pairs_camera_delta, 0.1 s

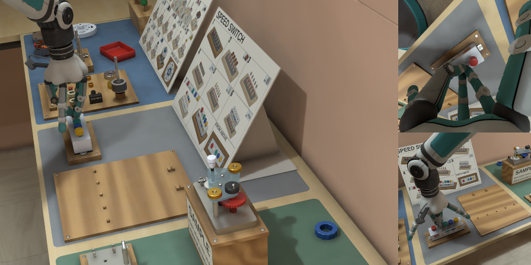R -315 -57 1643, 8 86 51, 96 -21 20, 0, tips 0 -8 147, 113 -37 129, 4 5 150, -9 4 150, -112 -37 130. Camera 1642, -6 -86 -50

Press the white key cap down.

position x=-3 y=+15 z=+7 rotation rx=-0.3 ry=-0.6 rz=+0.9 grip=-1 thumb thumb_x=+0 thumb_y=+6 thumb_z=-5 index index_x=-5 index_y=+1 index_z=+5 middle middle_x=-8 middle_y=-7 middle_z=-5 ring ring_x=+9 ring_y=-3 ring_z=-5 little little_x=+5 little_y=+1 little_z=+5
